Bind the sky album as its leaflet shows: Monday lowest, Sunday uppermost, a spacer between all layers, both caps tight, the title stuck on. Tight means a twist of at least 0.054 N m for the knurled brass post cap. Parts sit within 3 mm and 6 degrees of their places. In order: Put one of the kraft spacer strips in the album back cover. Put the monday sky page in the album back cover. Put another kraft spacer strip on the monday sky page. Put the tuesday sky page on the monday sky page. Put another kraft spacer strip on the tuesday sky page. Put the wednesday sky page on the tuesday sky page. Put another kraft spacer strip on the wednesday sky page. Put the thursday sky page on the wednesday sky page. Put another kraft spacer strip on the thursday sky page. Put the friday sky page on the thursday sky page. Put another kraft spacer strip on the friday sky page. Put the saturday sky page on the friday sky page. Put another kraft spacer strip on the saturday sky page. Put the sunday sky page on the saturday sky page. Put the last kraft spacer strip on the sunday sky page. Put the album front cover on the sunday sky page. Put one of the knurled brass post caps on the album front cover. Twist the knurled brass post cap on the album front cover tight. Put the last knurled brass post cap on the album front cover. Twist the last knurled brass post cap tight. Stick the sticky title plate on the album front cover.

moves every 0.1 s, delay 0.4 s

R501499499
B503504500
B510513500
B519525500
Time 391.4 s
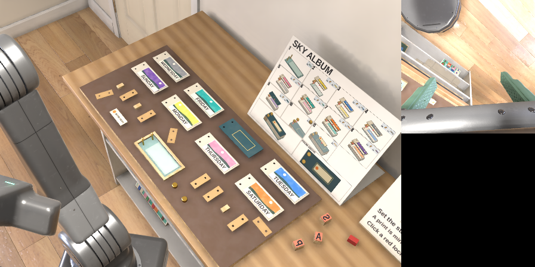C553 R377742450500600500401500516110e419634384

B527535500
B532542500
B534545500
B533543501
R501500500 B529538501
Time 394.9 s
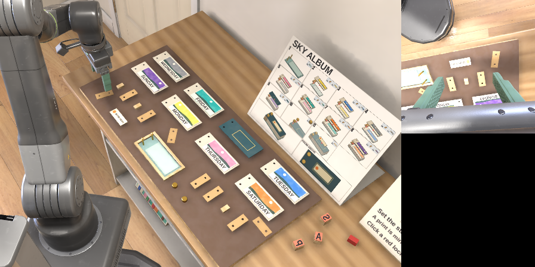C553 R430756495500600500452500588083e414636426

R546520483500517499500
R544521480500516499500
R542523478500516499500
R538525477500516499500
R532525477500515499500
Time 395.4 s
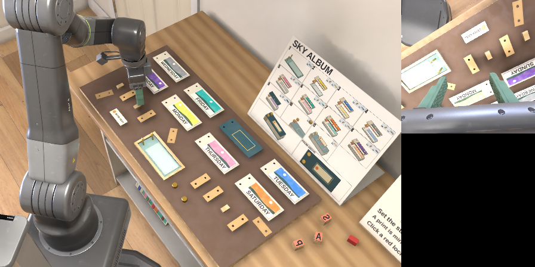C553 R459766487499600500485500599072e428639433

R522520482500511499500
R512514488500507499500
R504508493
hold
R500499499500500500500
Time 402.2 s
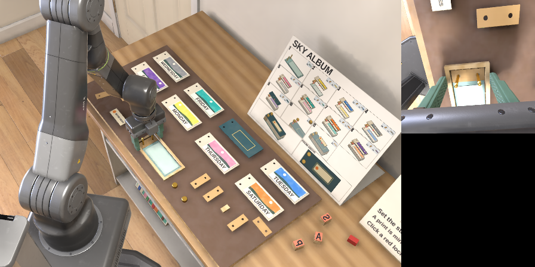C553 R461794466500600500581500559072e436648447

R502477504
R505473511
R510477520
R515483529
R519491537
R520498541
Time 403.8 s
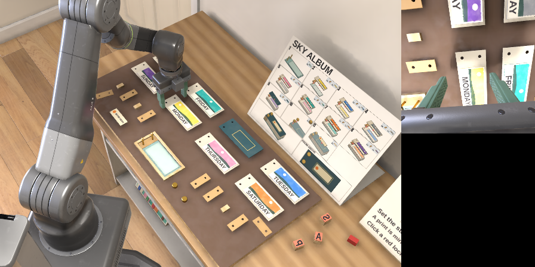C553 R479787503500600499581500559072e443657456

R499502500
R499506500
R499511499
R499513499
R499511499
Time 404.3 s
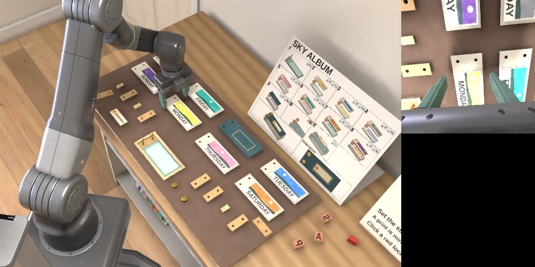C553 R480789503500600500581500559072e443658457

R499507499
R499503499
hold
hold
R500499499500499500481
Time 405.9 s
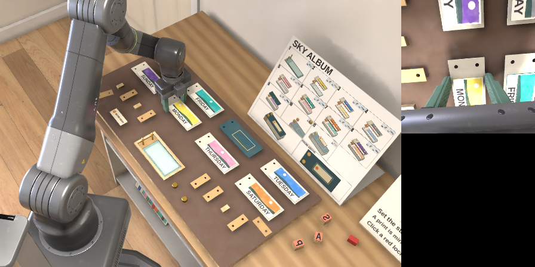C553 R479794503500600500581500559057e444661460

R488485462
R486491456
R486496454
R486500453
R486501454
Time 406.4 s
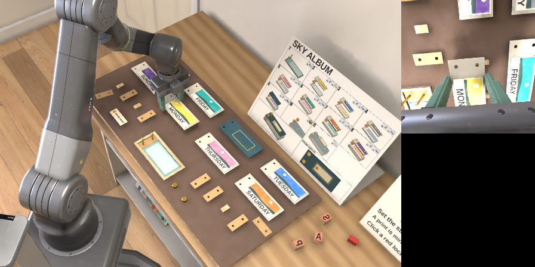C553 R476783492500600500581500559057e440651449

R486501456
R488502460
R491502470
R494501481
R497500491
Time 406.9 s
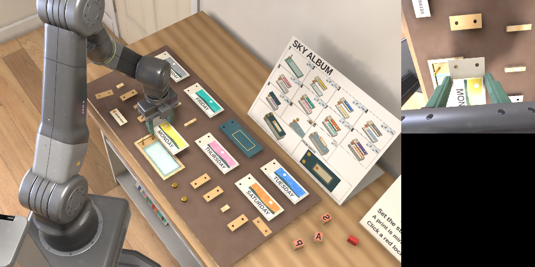C553 R469783470500600500580500559057e438644439

hold
hold
hold
R496501504500501500500
R493503508
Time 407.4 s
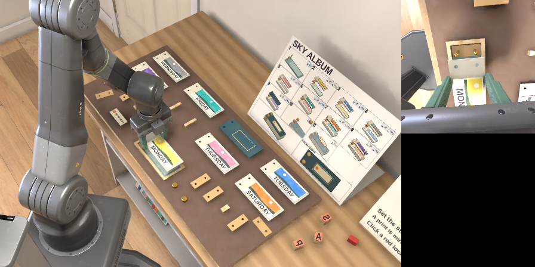C553 R466784459500600500580500559057e436641434

R493504507
R496505504
R498505502
R499504500
R500504499
R500505499
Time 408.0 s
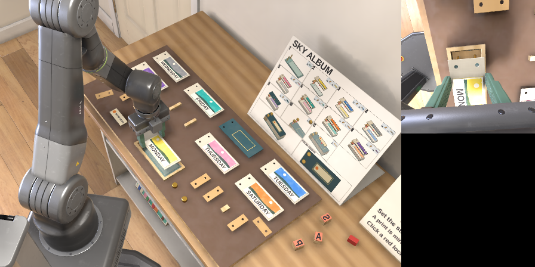C553 R464785461500600500581500559057e436642437

R500508499
R499510499
R499511500
R499511500
R500508499
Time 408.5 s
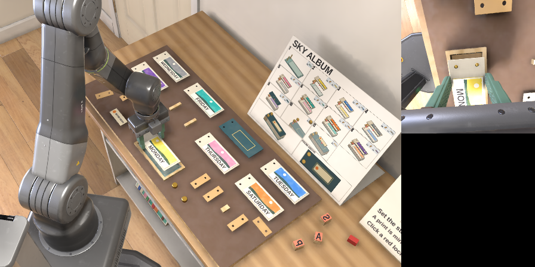C553 R464788462500600500581500559057e437644440

R500504499500500500515
R500502499
hold
hold
hold
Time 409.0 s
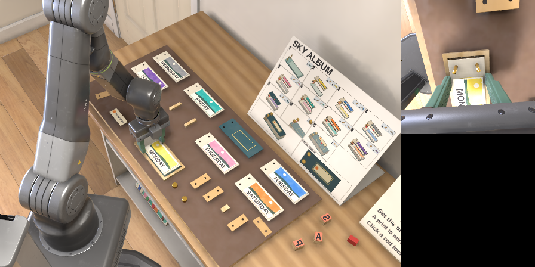C553 R464794462500600500581500559057e439647444

hold
R499493500
R499486501
R498479504
R497476511
R495480521
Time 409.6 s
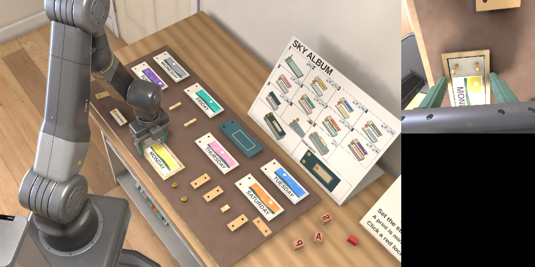C553 R464794462500600500581500559072e439648445

R493487531
R491495539
R490502542
R490507540
R492510535
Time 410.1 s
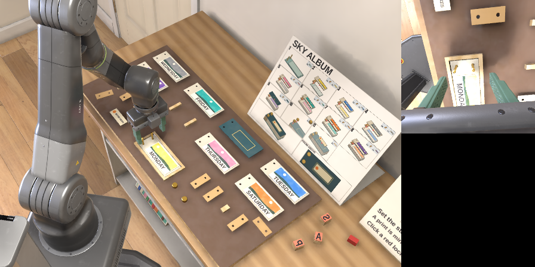C553 R462784467500600500581500559072e434643438

R494510524501499500500
R496509514
R498504505501500500500
R500501501
hold
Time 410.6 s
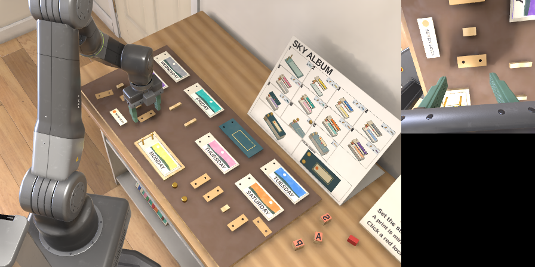C553 R458786489500600499581500559072e430649450

hold
R500502498
R500506498
R500511499
R500513499
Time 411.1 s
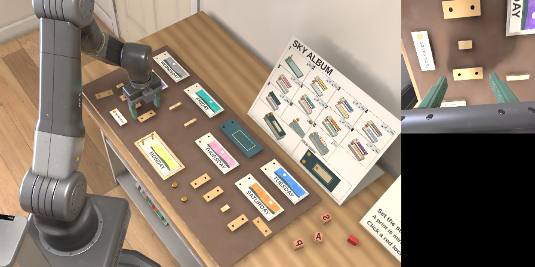C553 R457788492500600500581500559072e431650452

R500511499
R500507499
R499503499
hold
hold
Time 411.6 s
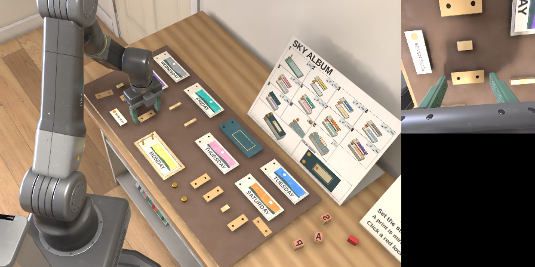C553 R457794492500600500581500559072e432654456

hold
R500500499500500500481
hold
hold
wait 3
R500495499
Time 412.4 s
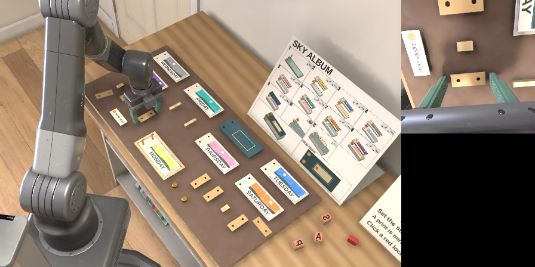C553 R457795492500600500581500559072e432654456

R500488499500500500494
R500481495
R501476488
R503477477
R506484465
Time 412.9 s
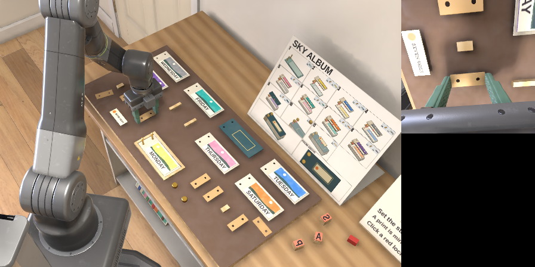C553 R457793492500600500581500559058e431653455

R507492457
R507498455
R506500461
R504501472
R502501484
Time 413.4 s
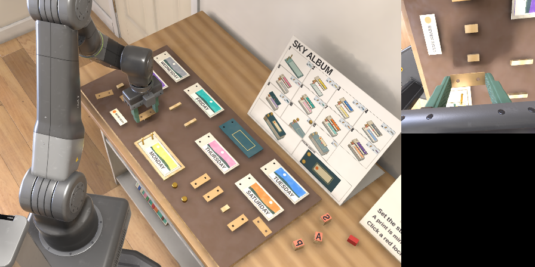C553 R459784482500600500581500559057e431645444

hold
hold
hold
R497501502
R495503505500501500500
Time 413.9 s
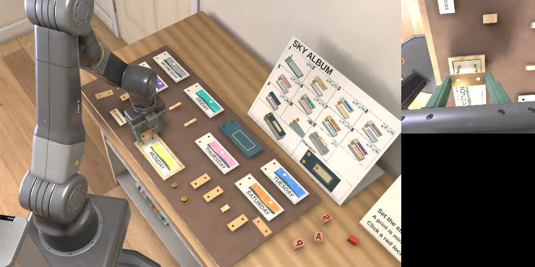C553 R461784465500600500581500559057e433642436

R496505505
R497505503
R498504501
R499504499
R500504499
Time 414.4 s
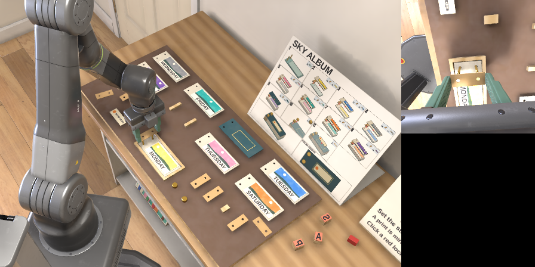C553 R461785466500600500581500559057e433642437

R500505499
R500508499
R500511499
R500511500
R499510500
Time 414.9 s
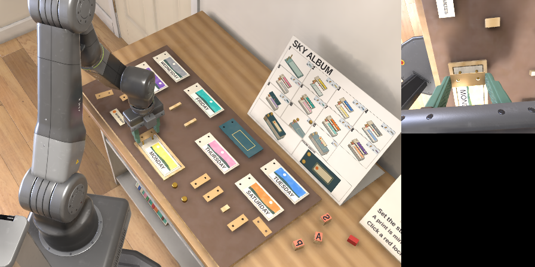C553 R460788467500600500581500558057e434644441

R499507499
R500505499500500500515
R500502499
hold
hold
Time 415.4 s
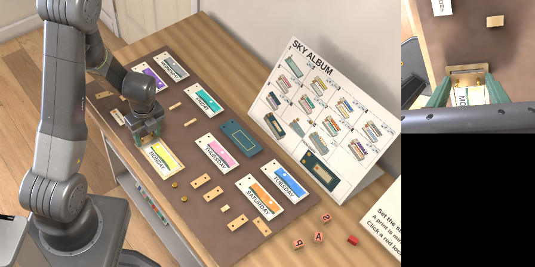C553 R460793467500600500581500558057e435648446

hold
hold
hold
hold
R501494499
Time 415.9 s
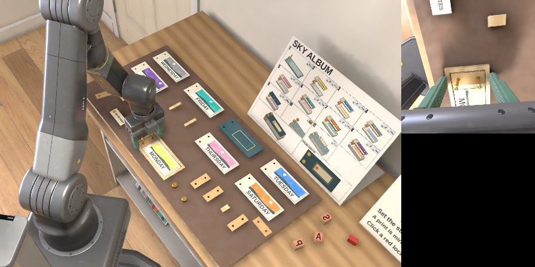C553 R460794467500600500581500558072e436648447

R504488498
R515485495
R528486491
R540489488
R546493486
R549496485
R549497485
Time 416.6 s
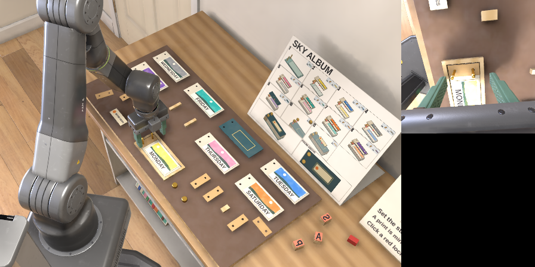C553 R465789465500600500581500558072e436646443

R549498485500500499500
R549498485
R549499485
R548500485
R548500485
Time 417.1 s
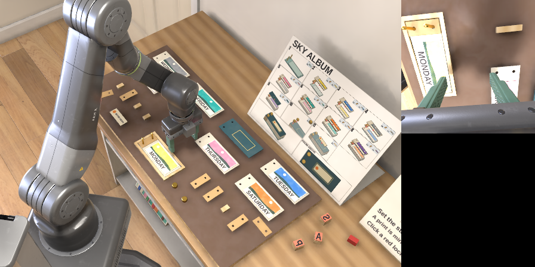C553 R493786457499600500581500558072e453647435

R548500485
R549500485
R549500485500499499500
R548501485
R548501485
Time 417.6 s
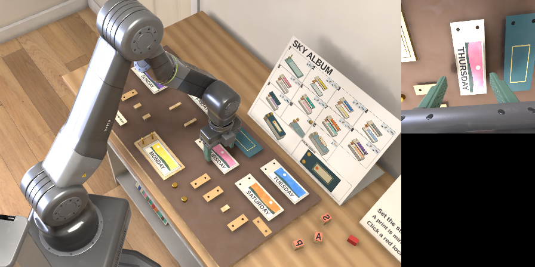C553 R520786449500600500581500558072e469653430

R546502486
R542502487
R531502491
R519501494
R508500497
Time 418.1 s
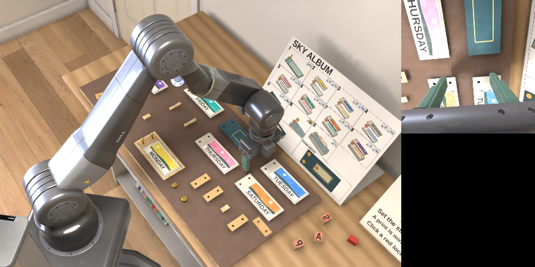C553 R546787441500600500581500559072e484662426

R502500498
hold
hold
hold
hold
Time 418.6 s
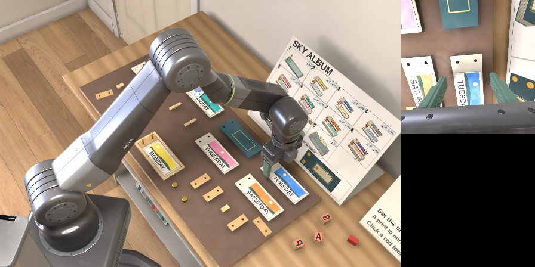C553 R556788438500600500581500559072e489666424

hold
R498498500
hold
R499499500
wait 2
R499502499
R499506499
R499511499
R499513499
R499511499
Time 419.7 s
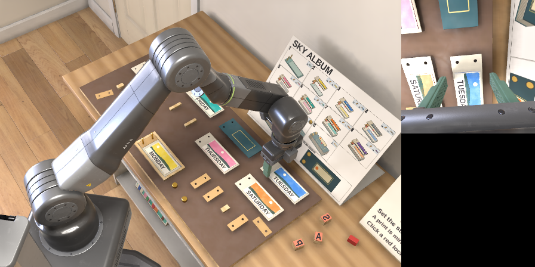C553 R556788438500600500581500559072e489667424

R499507499
R499503500
R499501500
hold
hold
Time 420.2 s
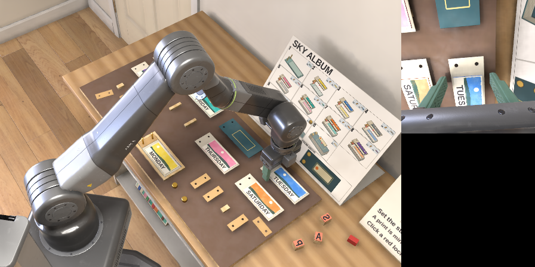C553 R556794438500600500581500559072e492670425

R499499499500500500481
hold
hold
hold
hold
hold
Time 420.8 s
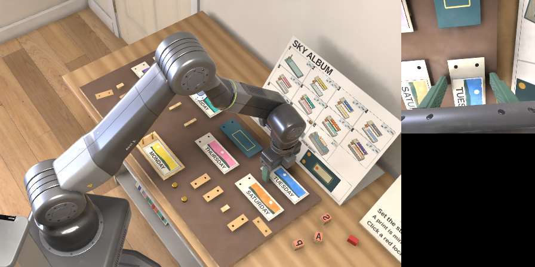C553 R556795438500600500581500559072e492670425

R499498500500500500494
R498491500
R495483500
R484477502
R472476506
R460480509
R451487510
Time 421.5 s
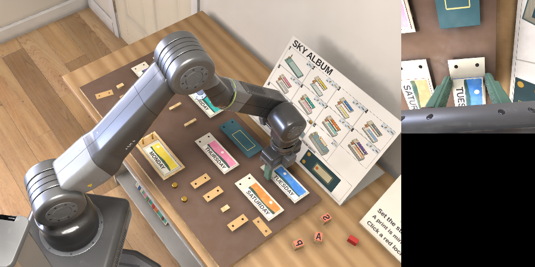C553 R556791438500600500581500559057e490668425

R447492511
R446495511
R447497511
R447498511
R446499511
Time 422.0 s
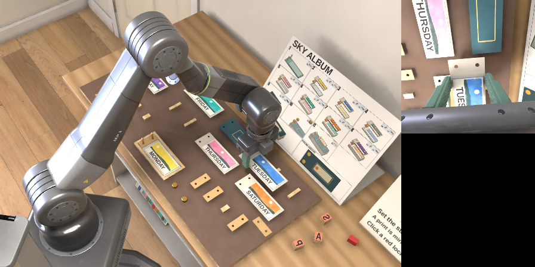C553 R537783442501600500581500559057e478657425

R446500511
R447501511
R447501511
R447501511
R447501511
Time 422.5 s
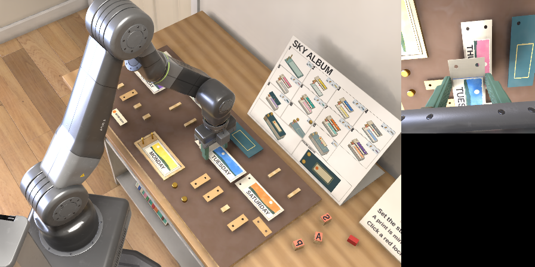C553 R505782450501600500581500559057e458646429

R449501511
R453501510
R464501507
R476501505
R489500503
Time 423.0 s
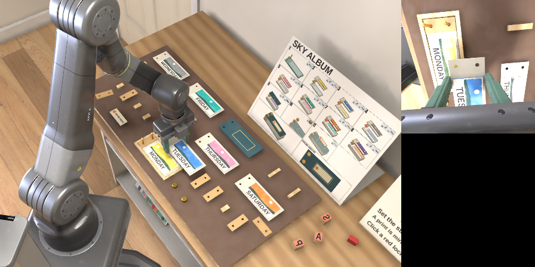C553 R480783455501600500581500559057e446642432

hold
hold
R499500499
R498500500
R496501504
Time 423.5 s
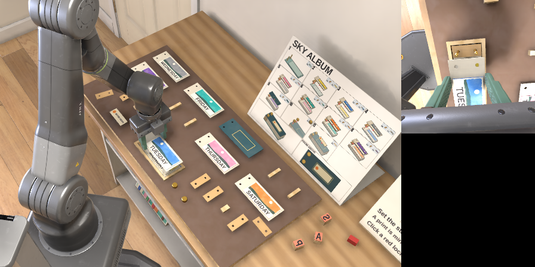C553 R466784459500600500581500559057e436641434

R494503508
R495505507
R496505504
R498505501
R499504500
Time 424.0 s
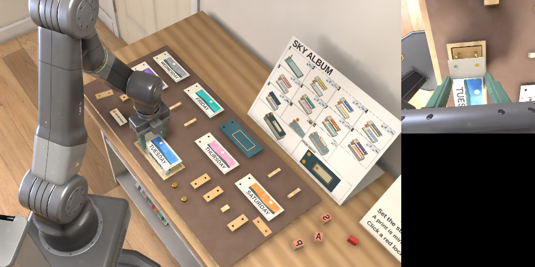C553 R465784460500600500581500559057e436641434

R500504500
R500505499
R500508499
R499510499
R499511499
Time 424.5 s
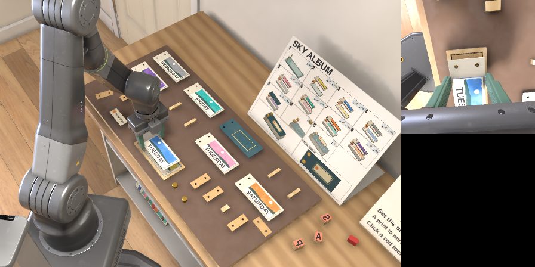C553 R464787462500600500581500559057e436643438

R500511499
R500508499
R500504500500500500515
R499502500
hold
